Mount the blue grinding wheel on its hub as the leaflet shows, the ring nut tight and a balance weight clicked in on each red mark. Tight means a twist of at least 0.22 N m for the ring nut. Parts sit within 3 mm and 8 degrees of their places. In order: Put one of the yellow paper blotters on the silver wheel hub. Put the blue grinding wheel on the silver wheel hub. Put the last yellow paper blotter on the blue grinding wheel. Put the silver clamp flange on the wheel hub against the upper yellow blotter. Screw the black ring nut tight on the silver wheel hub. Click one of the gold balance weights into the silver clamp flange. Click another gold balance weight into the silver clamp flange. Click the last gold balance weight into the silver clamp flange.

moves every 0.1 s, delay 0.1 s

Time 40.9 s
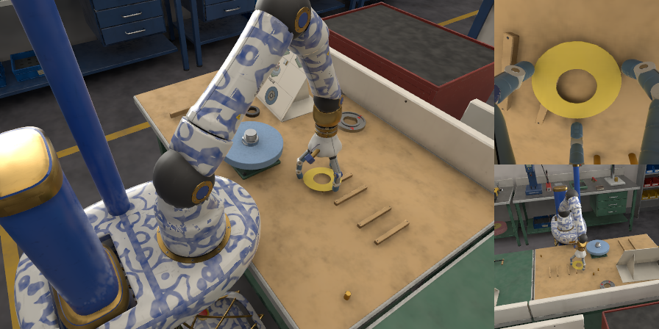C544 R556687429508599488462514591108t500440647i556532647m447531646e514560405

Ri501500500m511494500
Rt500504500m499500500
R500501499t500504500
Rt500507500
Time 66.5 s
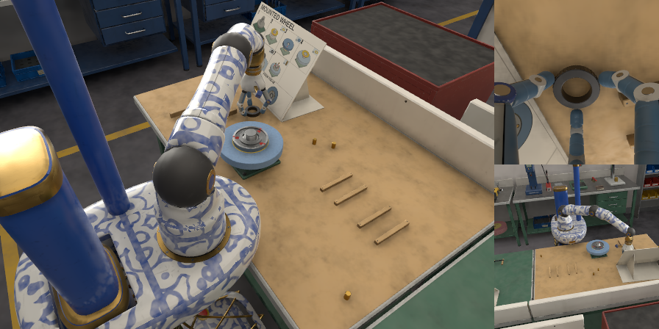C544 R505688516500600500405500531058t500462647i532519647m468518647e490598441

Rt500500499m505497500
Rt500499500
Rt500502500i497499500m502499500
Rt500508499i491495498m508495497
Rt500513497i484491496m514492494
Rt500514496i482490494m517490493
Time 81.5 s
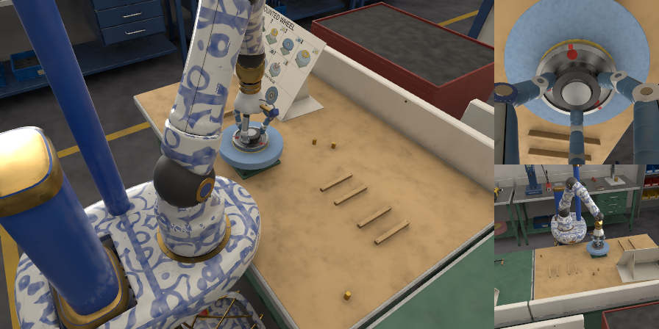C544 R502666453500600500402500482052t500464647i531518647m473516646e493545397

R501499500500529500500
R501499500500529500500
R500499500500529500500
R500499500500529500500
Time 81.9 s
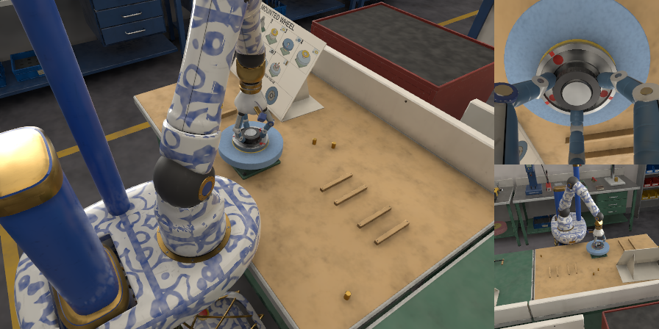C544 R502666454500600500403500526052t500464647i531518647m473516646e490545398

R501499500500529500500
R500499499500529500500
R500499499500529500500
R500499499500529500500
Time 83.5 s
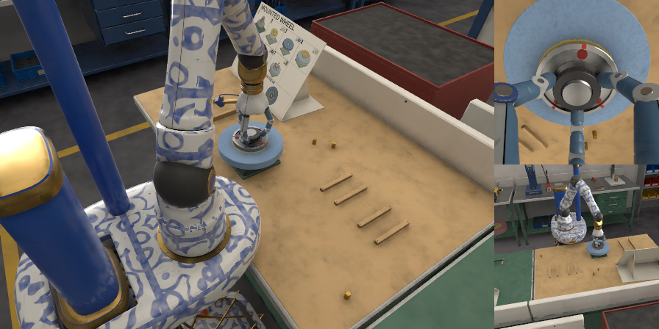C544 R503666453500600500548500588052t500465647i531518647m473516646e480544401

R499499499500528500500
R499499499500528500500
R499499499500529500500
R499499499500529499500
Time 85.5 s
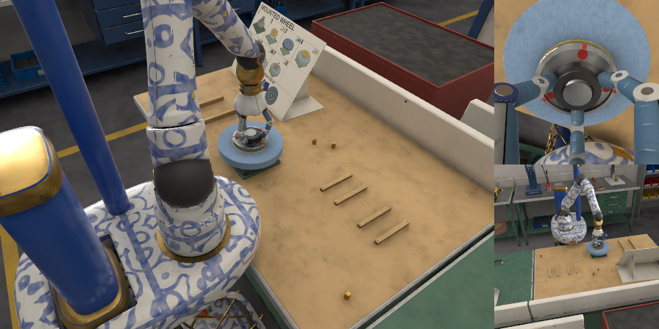C544 R502666452500600501550500413052t500465647i532518647m474517646e465546407

hold
R500499502500478500500t500510497i488491496m509493497
R500499504500456500500t500503499i496497499m503498499
R499498504500449501500t500499500i501499500m501500500
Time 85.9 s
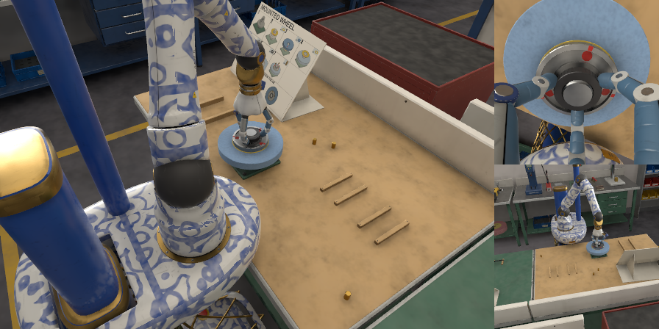C544 R502666453501600500568500426052t500466646i531520647m473517647e466546406

R499499503500448501500t500498500i503499500m500500499
R500499502500448500500t500496500i503499500m501500499
R500499501501448500500t500496500i502500500m502501499
R500500501500448501500t500494500i505502500m498503499
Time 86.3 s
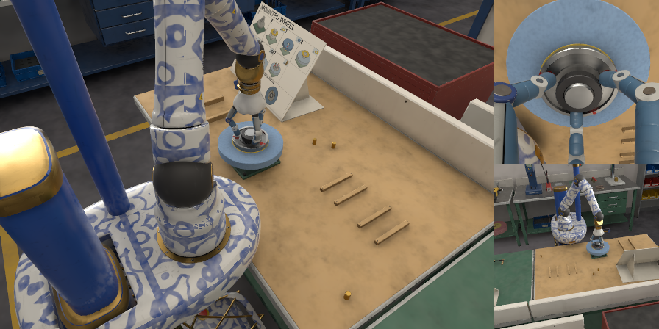C544 R501666453501600500600499496059t500463646i534519647m467518647e472545405

R501500501500448501500i503502500m497503499
R501500501500448500500m497503499
R500499500500449500500m497502500
R500499500500449501500m499500500
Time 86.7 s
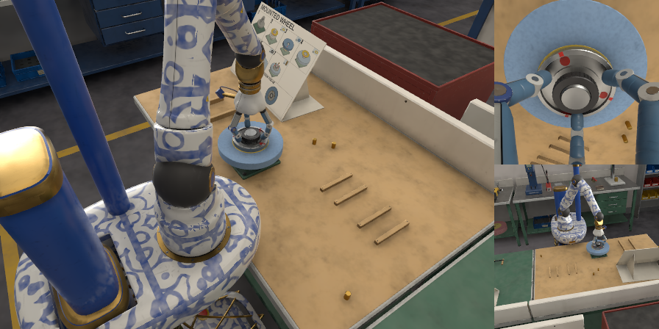C544 R501666453501600500573499569068t500458646i536521647m464522646e477544403

R501500500500449501500
R501500499500449500500
R500499499500449500500e506500497
R500499500500449500500
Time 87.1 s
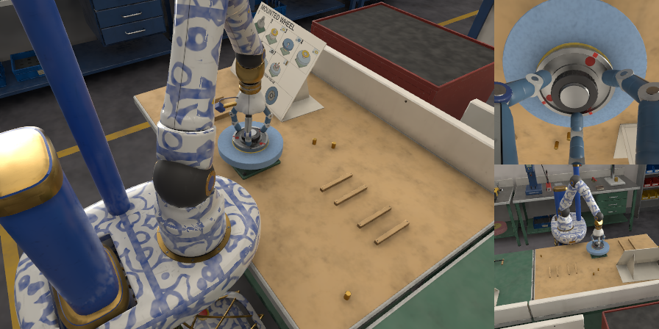C544 R502666453500600500502500600068t500458646i536521647m463522646e482544401

R500500500500450500500
R500500500500450500500
R500500500500449500500
R500500500500449500500
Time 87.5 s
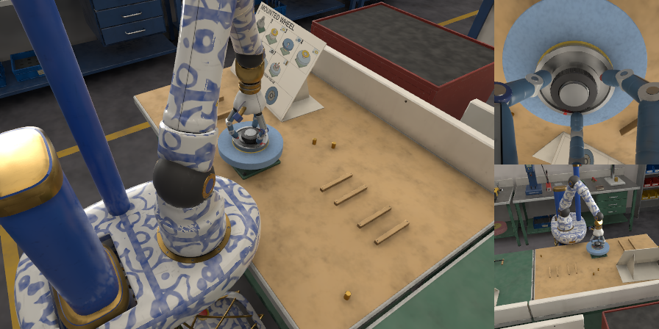C544 R501665453501600501431500572068t500458646i536521647m463522646e486544399

R500500500499449500500
R500500500499450500500
R500500500500453501500
R500499500500471501500
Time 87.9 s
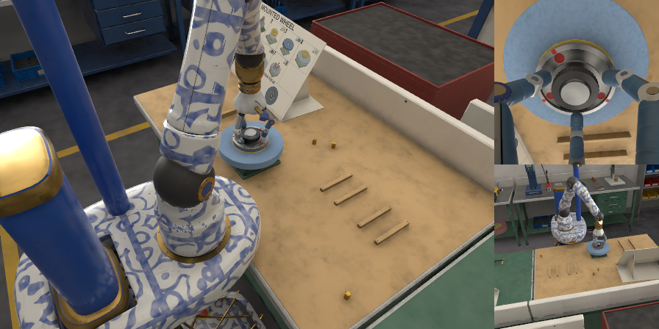C544 R501666453501600500400501502068t500458646i536521647m463522646e491545398

R500499500500491500500
hold
hold
Rt500502500i498498500m502499500
Rt500508500i493496500m507496500
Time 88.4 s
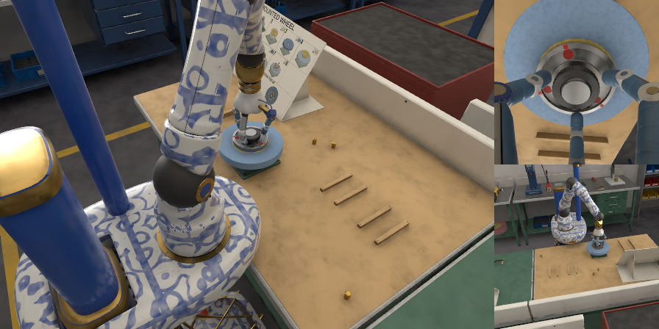C544 R501665453500600500401500486068t500458646i536521647m463522646e493545397

Rt500512500i489494500m510494500
Rt500511500i489494500m510494500
Rt500498500i500500499m510494501
Rt500502499i497498499m501499500
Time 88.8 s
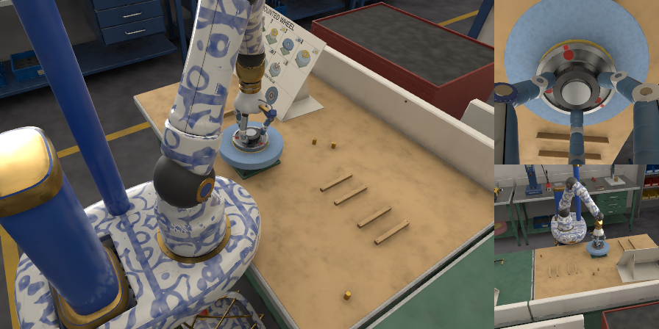C544 R502665453500600500401500486054t500464647i531519648m471517646e493545397

Rt500508498i491494497m505497498
Rt500515496i484491495m509495495
Rt500516495i482489493m513492494
Ri483489494
Rt500515496m513492495
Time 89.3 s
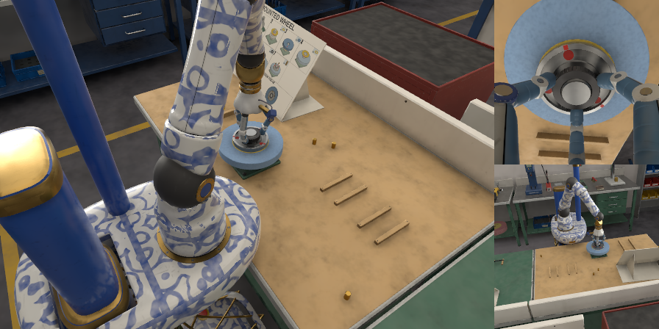C544 R501666453500600500401500486052t500464647i530518647m473516646e493545397

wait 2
R500500500501512500500
R500500500501524500500
R500500500500528500500
R500500500500528500500
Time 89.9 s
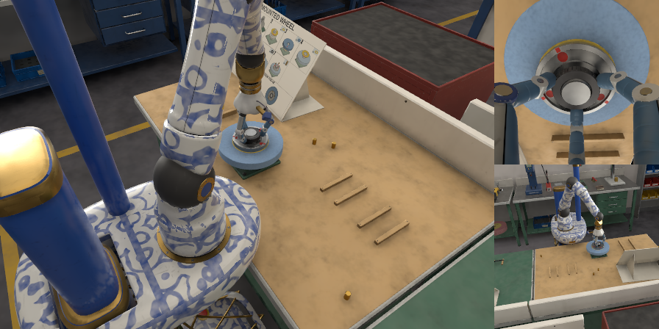C544 R502666454500600500400500509052t500464647i530518647m473516646e491544397

R500500500500528500500i484488494
R500500500500528500500
R500500500500528500500
R500500500500528500500
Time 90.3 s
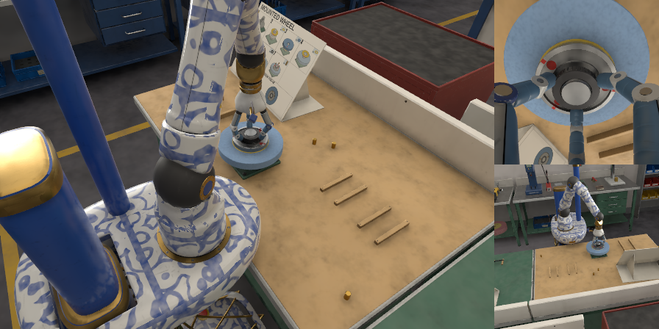C544 R502666454500600500414500550052t500464647i530518647m473516646e489544399

R500500499500528500500
R500500499500528500500
R500500499500528500500
R500500499500528500500
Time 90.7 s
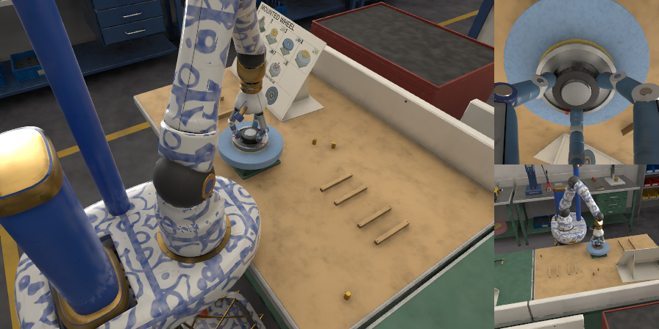C544 R502666454500600500443500582052t500464647i530518647m473516646e487544399

R500500499500528500500e491499502
R499500499500528500500
R499500499500529500500m511489495
R500499499500527499500i483493495m510486495
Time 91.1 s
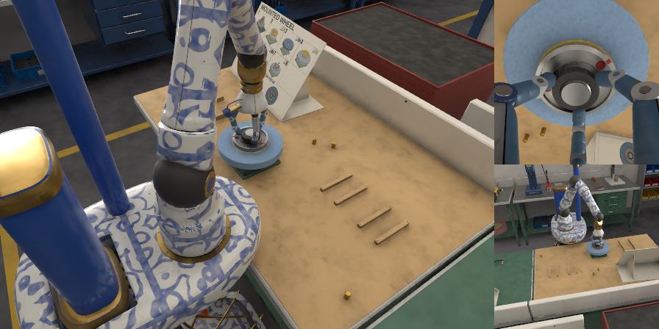C544 R502666453500600500482500598052t500464647i532513646m475520646e484544400

R500499499500521499500i481496495m509483495
R500500500500514500500i480498495
R500500500500511500500m509482494
R500500500500499500500i479500495
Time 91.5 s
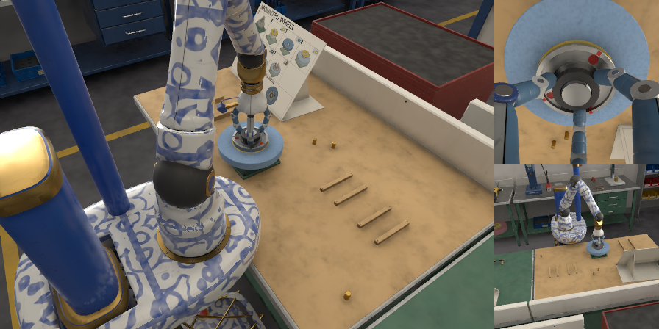C544 R502666453500600500510500600052t500465647i532512646m475520646e482544401

Ri480501495m509480494
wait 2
Ri481501495
Rt500511497i488497497m511489496
R502499500t500504499i495500499m503495499
R502498500t500499500i501500500m499500500
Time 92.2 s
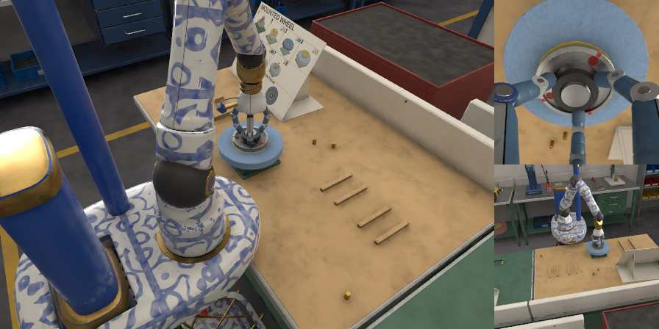C544 R502666453500600500506500600052t500464647i530514647m473519646e482544401

R501496500t500499500m498500500
R501493500t500498500i501501500m498500500
R503486500t500498500i501501500m498501500
R508481502t500497500i503502500m497502500
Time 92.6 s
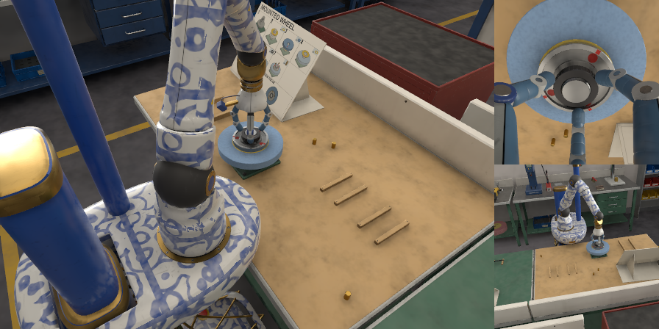C544 R503663453500600500507500600056t500462647i533515647m471520647e482543400

R524484507501498499500t500498500i503503500m496501500
R540492513501496499500i502504500
R550503516503492497500i500503500m497499500
R554511517506488495500
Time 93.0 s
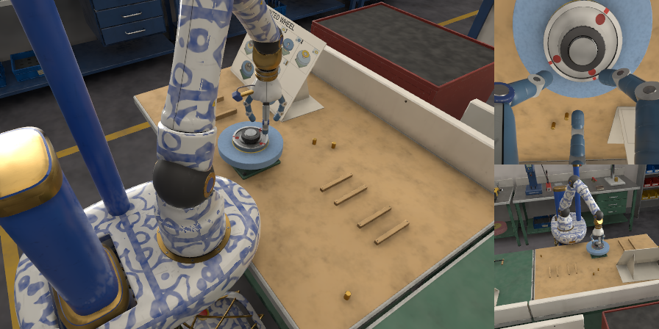C544 R516658457502600501502498600063t500460647i535518647m467521647e485544399

R554518517508485493500i500501500
R552524517508483492500i500501500
R549528516508483491500
R545528514508484490500
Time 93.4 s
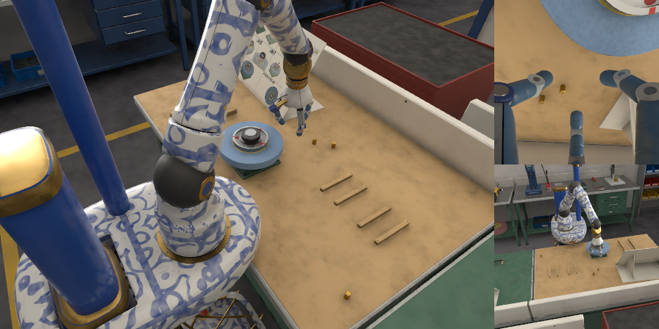C544 R540667465510599513478490597064t500460647i535520647m466520647e497551405

R533522510506488492500
R521514506504492494500
R510507503
hold
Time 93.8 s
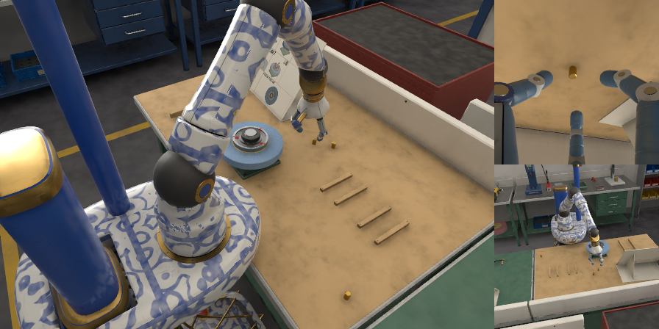C544 R553675469517596521462486591064t500460647i535520647m466520647e507558408

hold
hold
R503507503t500506500i495497500m505497500
R507514505t500512500i490494500m510494500
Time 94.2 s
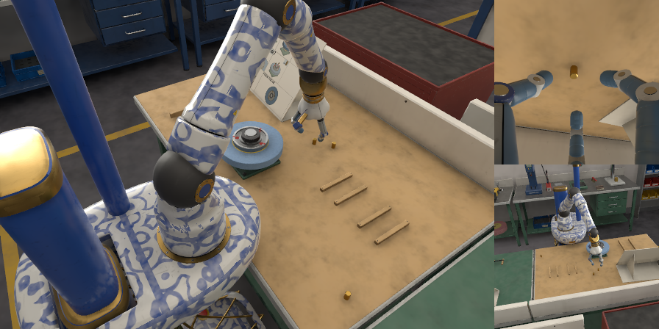C544 R553676469517596522462486591063t500460647i535520647m466520647e508559408

R508519506t500513500i489494500m510494500
R507520505t500513500i489494500m510494500
R504517503t500504499i495497499m504498499
R502512501t500512495i485491493m515491494
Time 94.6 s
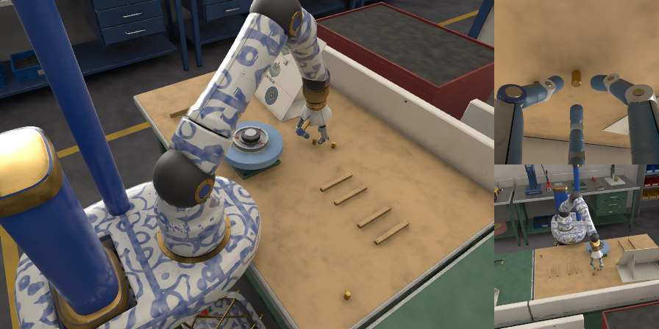C544 R557684471517596522462486591036t500475647i523513647m477513647e512565412

R500506500t500502500i497498500m503498500
Rt500506499i493496498m506496498
R500500500t500511496i488493494m512493494
R500500500t500498501i503502502m498502502
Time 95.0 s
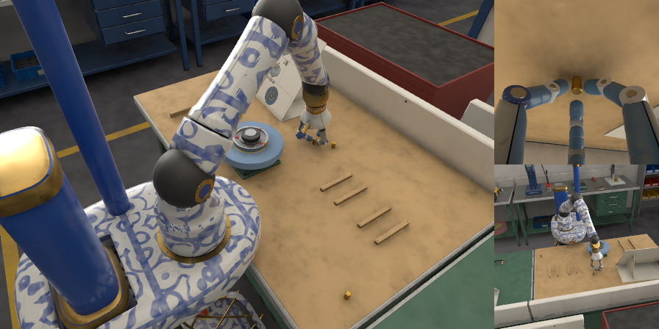C544 R557687471517596522462486591020t500481645i515508645m484509644e513567413

hold
Rt500492503i510504504m491505505
Rt500497501i505502501
Rt500504500i497498500m503498500
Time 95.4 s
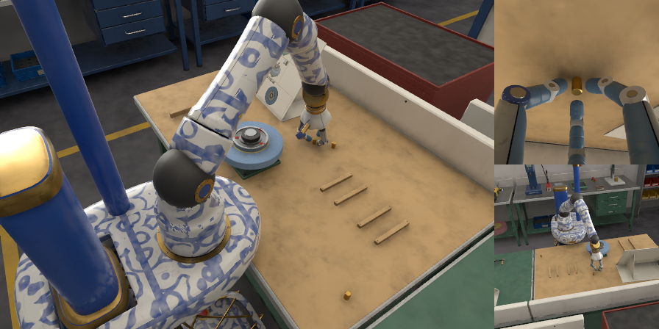C544 R557687471517596522462486591027t500478647i519511647m482511646e513567413

hold
Rt500505500m505497500
Rt500505500i496498500m504498500
Rt500505500i496498500m504498500
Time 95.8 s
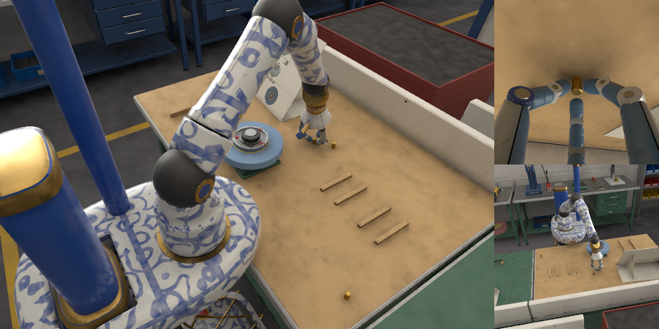C544 R557687471517596522462486591018t500483647i516509646m486508647e513567413

Rt500505500i496498500m504497500
Rt500500499i499500500m504497500
Rt500499500m504497500
Rm505498500
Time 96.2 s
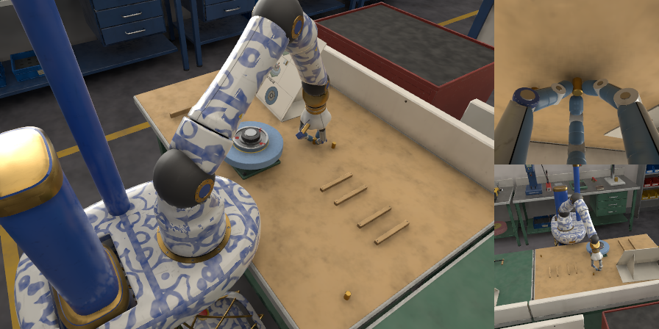C544 R557687471517596522462486591011t500486647i513509647m490505647e513567413

Rm505498500
Rt500501499i499498499m504498499
Rt500509496i489493494m510494493
Rt500514493i483490489m515491488
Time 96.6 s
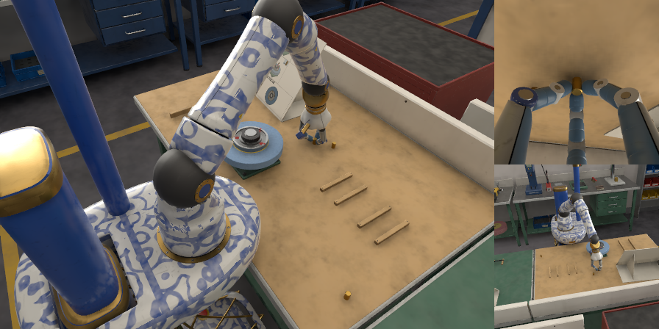C544 R557687471517596522462486591009t500485647i513508647m494504647e513567413

R500497500t500514493i482490489m515491488
R499489499m513492491
R494481497500503501500
R482475490500511503500i485490491m511493492
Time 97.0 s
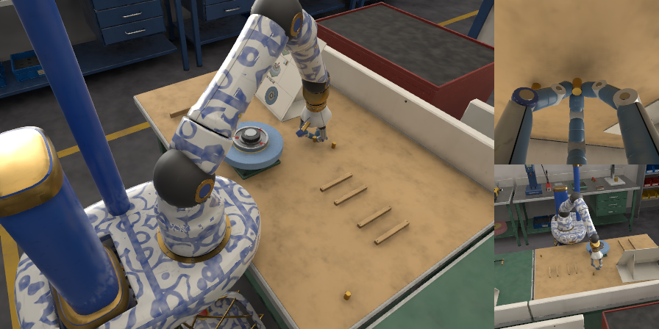C544 R556683471517596522462486592004t500487646i511508645m496502644e512566412

R473473486499518504500i485489491m512493492
R472478486498520504500t500515492i483488489m514491490
R475483487498522504500t500517491i481486487m516490488
R475485487498528504500t500518490i480485485m517490487
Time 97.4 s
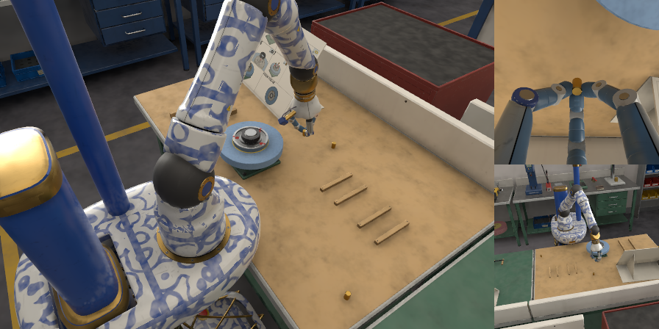C544 R545673466517597517489485598003t500487646i510507646m497502644e501556409

R474484487498533504500e465489503
R473485487498537504500
R473486487497539504500i481489486m517491487
R473488487497540502500
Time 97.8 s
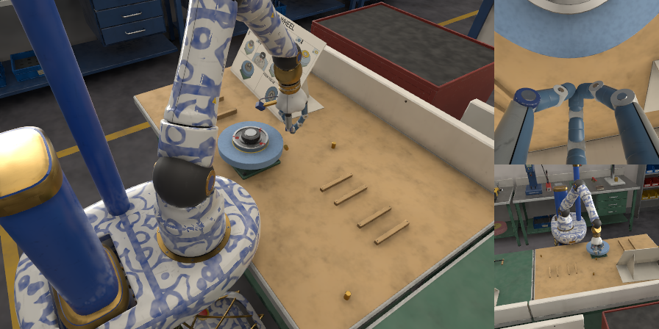C544 R534666460517598506540487591000t500490645i508505644m499500643e487550409

R476489488497535500500t500499502i501501503m497503504
R486494493498520500500t500501502i500499503m498502504
Rm498502503
Rt500505500i495496500
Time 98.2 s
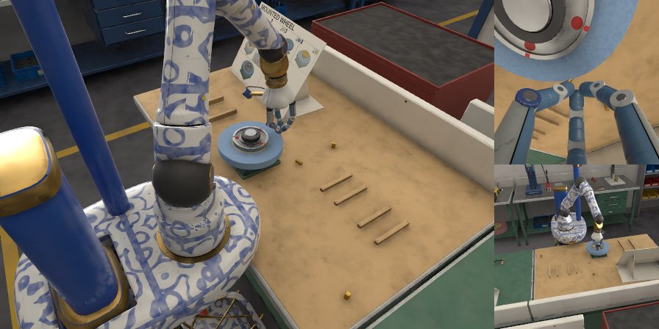C544 R525663456516599497573490568002t500488647i510506648m497502646e477548409

R500500500500500500500t500507499i494496499
Rt500504498i494496497m503498499
Rt500512494i485491490m512492492
Rt500518489i476487482m521487484
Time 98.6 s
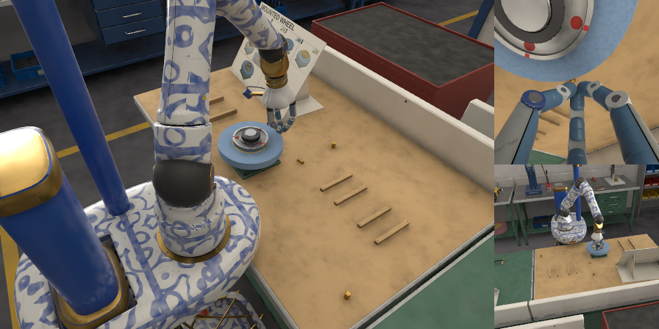C544 R526663456516599497573490568000t500491648i508504648m496503647e477548409

Rt500521487i473486479m524486480
R501499499501499501500i474487481m523486482
R506499495505496506500t500511493i483492488m514492489
R513500491511493511500t500497498i499501496m498501497
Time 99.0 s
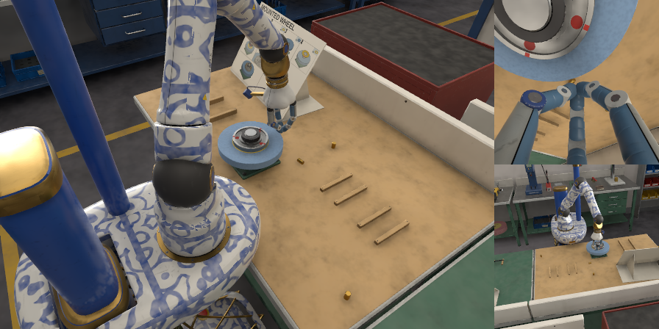C544 R526663455514599499572490569000t500493647i507502647m497502646e477548409

R520503487517489516500t500489500i509507499m487507500e543494474
R524506484521487520500t500489500i509507500m487507501e555500471
R527512483525486521500e567510470
R528518482529485520500e575523471
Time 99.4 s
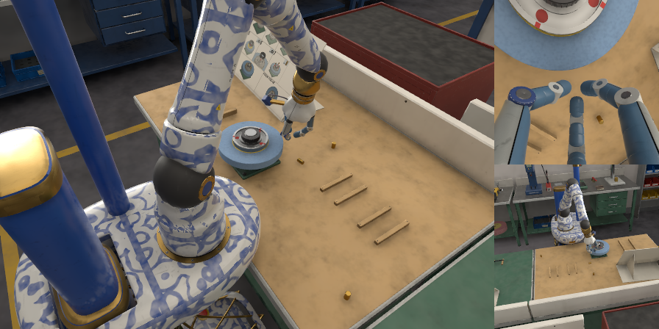C544 R534665450488596525562488577017t500482646i514508646m486508646e495546399

R529525482532486519500
R530532482534487519500
R526531485530490515500
R519525489522494510500
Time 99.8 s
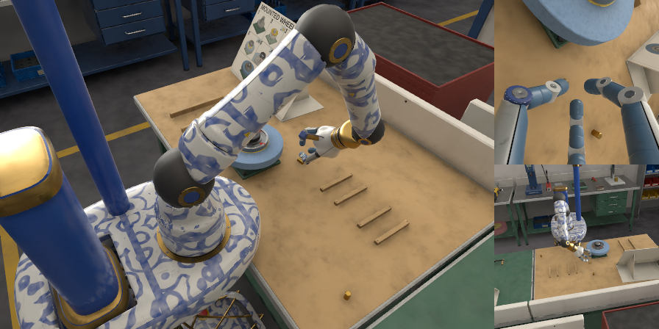C544 R545677443456569557551467579022t500481646i516510646m483509646e529563386

R509515493512497505500
R503506497505499502500
hold
hold
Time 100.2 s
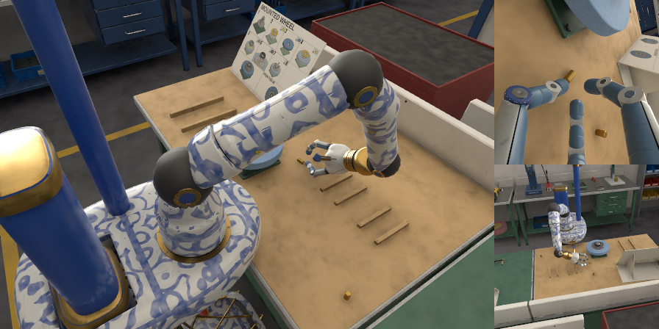C544 R549682441449556565550458576022t500481646i516510646m483509646e542578379

R496503504
R492505508500499500500
R490507510
R489507510500499500500
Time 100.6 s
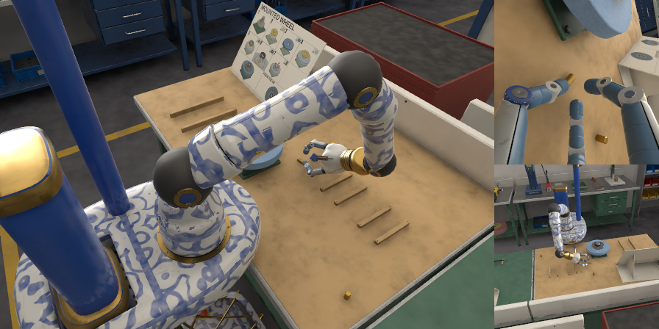C544 R546683443448556565550458576022t500481646i516510646m483510646e542579380

R492506507
R495506504
R497506503
R498505503
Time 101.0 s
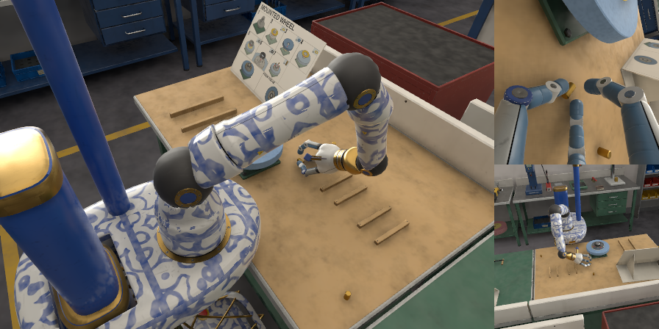C544 R543686446448556564549458576022t500481646i516510646m483509646e543581382

hold
hold
hold
R500501500
R500503500
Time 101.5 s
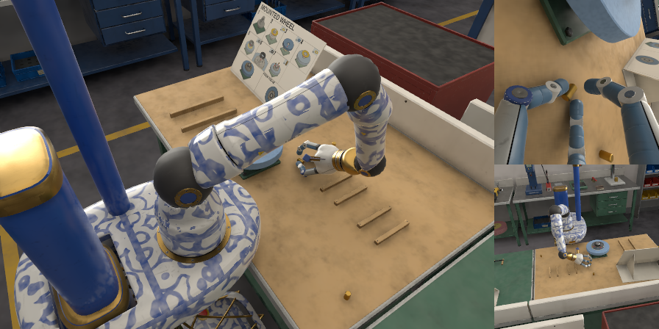C544 R543687447448556564549458576022t500481646i516510646m483510646e543582382

hold
hold
Rt500501501i498499500m502499500
Rt500503501i496498500m504498500
Rt500504500
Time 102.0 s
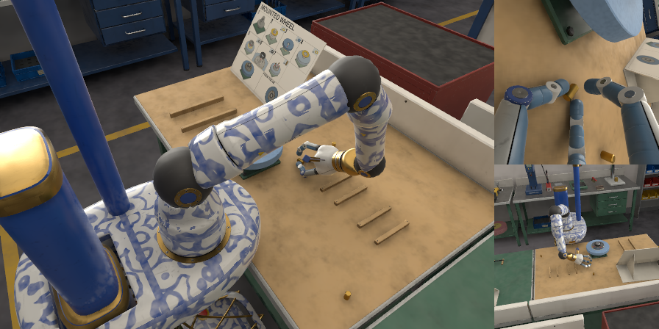C544 R543688447448556564549458576021t500481646i516509646m484510646e543582382

R500502500i498499500m502499500
R500504500t500504499i495497498m504497498
R500504500t500504498i494496497m506496497
Ri494496497m506495497
